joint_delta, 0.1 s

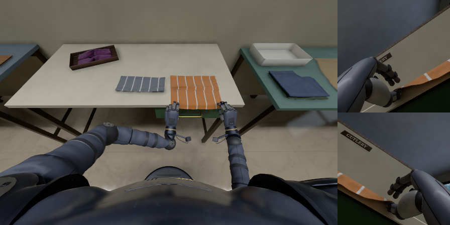R joints -12 8 14 87 -25 41 38, 522 -307 848, 95 16 -26, 26 4 97, 13, tips 15 33 124, 23 61 126, 6 61 125, -10 40 66, -21 39 59. L joints 44 9 -111 77 -67 -95 120, 522 -44 849, 96 -12 -26, -26 3 -97, 13, tips 15 -32 124, 24 -60 126, 6 -61 126, -10 -40 66, -21 -39 60. Torso joints 705. Base. Head 0 57. Camera 120 0 1403, 54 0 -84, 0 -100 0

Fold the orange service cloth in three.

R500499501496501504498492t500504500i500494500m500495500r500500500l500500500 L497498499495498500503491t500495500i500505500m500506500r500500500l500500500 B500500500
